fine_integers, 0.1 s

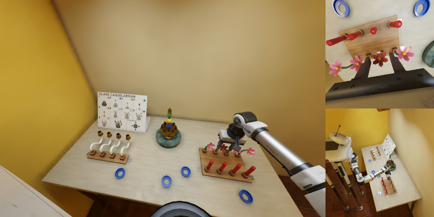R 697 -161 942, 4 2 -100, -21 98 1, 53. Base. Camera 250 32 1486, 73 29 -62, 37 -93 0
69718,-16075,94160,-3315,30776,195,5275,0,0,0

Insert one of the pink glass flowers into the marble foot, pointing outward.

69643,-15983,92718,-3318,30763,186,5275,-5,5,0
